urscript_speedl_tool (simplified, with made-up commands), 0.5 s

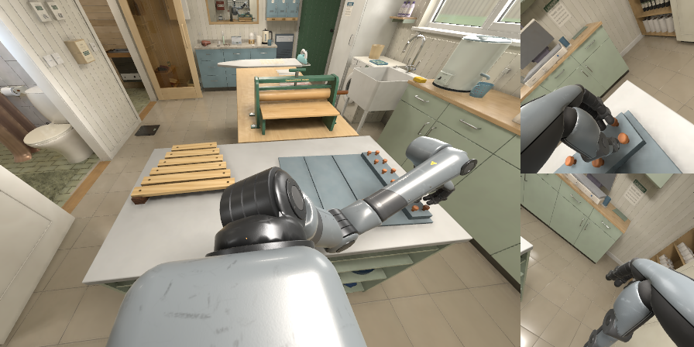R 540 248 -85, 0 100 0, 99 0 12, 96, tips 17 -13 122, 29 106 123, 6 107 125, -18 107 121. L 571 492 367, 1 100 0, -100 1 6, 22, tips 17 -28 124, 25 -66 124, 6 -66 125, -13 -40 67. Base. Head 83 45. Camera 587, 0 70 71, 100 0 0

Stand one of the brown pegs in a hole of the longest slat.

right: speedl(in_tool([0.000, 0.000, 0.000, 0.00, 0.00, 0.00]), a=5)
right: rq_move(0)
right: set_thumb([0.000, 0.000, 0.000])
right: set_index([0.000, 0.000, 0.000])
right: set_middle([0.000, 0.000, 0.000])
right: set_ring([0.000, 0.000, 0.000])
left: speedl(in_tool([0.008, 0.004, 0.019, 0.00, 0.00, 0.00]), a=5)
left: rq_move(197)
left: set_thumb([0.000, 0.000, 0.000])
left: set_index([0.000, 0.000, 0.000])
left: set_middle([0.000, 0.000, 0.000])
left: set_ring([0.000, 0.000, 0.000])
set_base([0.000, 0.000, 0.000])
set_head([0.00, 0.00])
